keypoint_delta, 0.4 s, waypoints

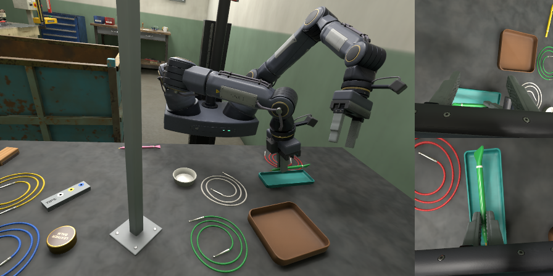R 290 374 565, 31 95 8, 27 0 -96, 8. L 390 230 501, -13 89 -43, -89 -29 -35, 70. Camera 428, 6 47 88, 99 -13 0

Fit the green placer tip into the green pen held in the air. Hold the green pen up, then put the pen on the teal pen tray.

R500531501501500492497500507 L500500500
